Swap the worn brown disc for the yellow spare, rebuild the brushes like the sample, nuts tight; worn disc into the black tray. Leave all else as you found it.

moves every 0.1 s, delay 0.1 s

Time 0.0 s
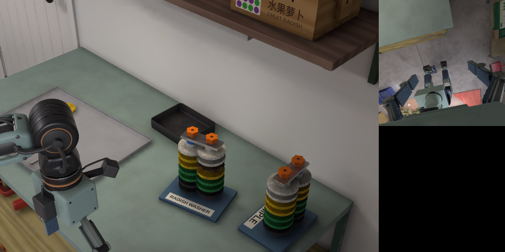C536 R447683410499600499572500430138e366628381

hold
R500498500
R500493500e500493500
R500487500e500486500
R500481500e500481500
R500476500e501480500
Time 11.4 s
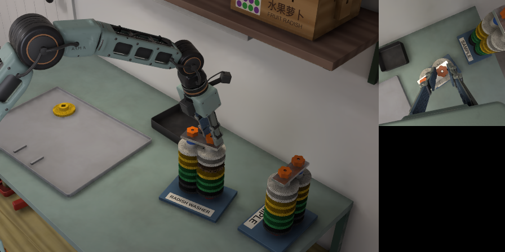C536 R513715540524595520564500423032e423618488

hold
hold
R501504499500496500500
R501504499500491500500
R501504499500487500500
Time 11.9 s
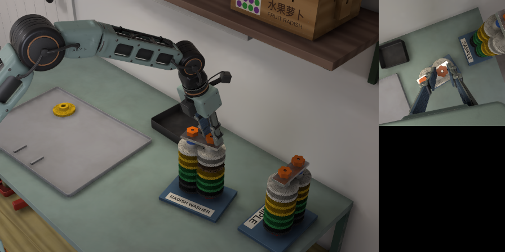C536 R513715540523595521568500426032e424618487

R501504499499484500500
R501504498499483500500
R501504498499483500500
R501504498499483500500
R501504498499483500500
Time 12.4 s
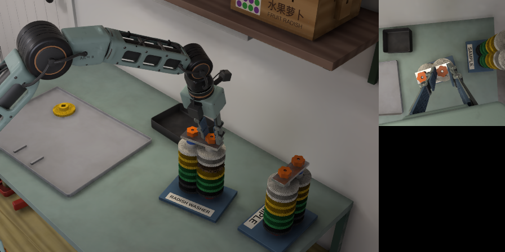C536 R513715540516595527585500448032e429620482

R501504498499483500500
R501504498499483500500
R502504498499483500500
R502504498499483500500
R502505498499486500500
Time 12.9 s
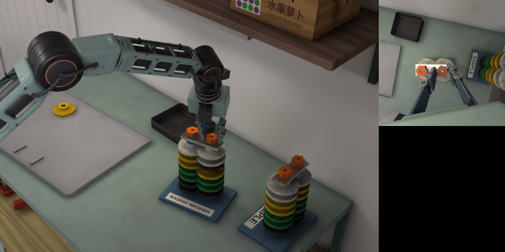C536 R513714540507595530597500477032e434625479

R502505498499490499500
R502505498499494499500
R502505498499497500500
hold
hold
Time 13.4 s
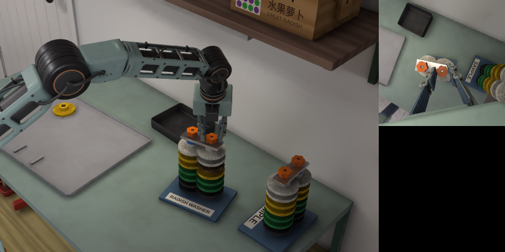C536 R513714540502595531600500493032e437628478

R502505498499500499510
R502505498499500499509
hold
R499501501500499500500
R499501501500501500500
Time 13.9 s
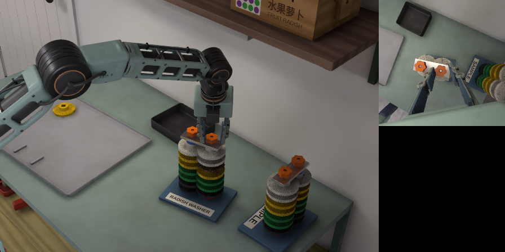C536 R514715539502595531600500493041e437628478

R500499501500510501500
R500497501500520502500
R499497501501531503500
R500497500501540503500
R500499499502544503500
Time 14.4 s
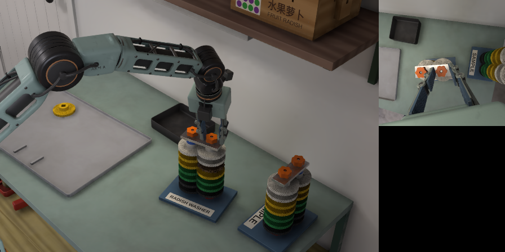C536 R513715539509595529591503459041e433624479

R499500500502545503500
R499500500502544503500
R500499501503544503500
R500499500503544502500
R499500500503545502500
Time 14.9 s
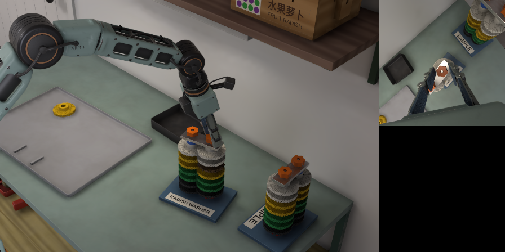C536 R513714539525595519531510406041e423618489

R499500501504543502500
R499500501504543501500
R499500500504543501500
R499500502504543500500
R499501501503536500500
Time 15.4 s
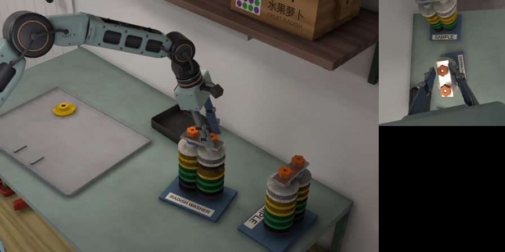C536 R513714539531595502452517414041e415621503

R499501501502527500488
R500500500501514499500
R500500500501505499500
hold
hold
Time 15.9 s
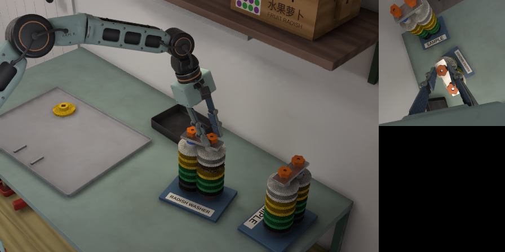C536 R512715539530595493427519435034e413626510

hold
R501499501500498500500
R501499501499490500500
R502499501498481500500
R502499501496471500500
R502499501495464500500
